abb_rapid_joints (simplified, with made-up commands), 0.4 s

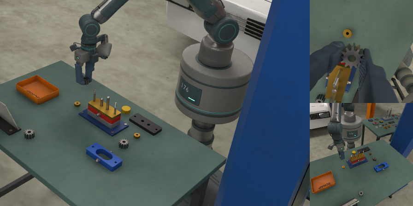R joints 20 43 93 1 44 -122, 594 -201 127, 0 1 -100, -98 -21 0, 31. Torso joints 244. Base. Camera 1520 1192 1170, -57 -60 -56, -77 63 12
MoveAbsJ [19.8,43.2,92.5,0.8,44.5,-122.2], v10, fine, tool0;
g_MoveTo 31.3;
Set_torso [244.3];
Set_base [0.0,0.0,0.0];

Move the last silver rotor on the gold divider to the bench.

MoveAbsJ [25.0,52.2,86.6,0.3,41.1,-127.1], v300, fine, tool0;
g_MoveTo 0.0;
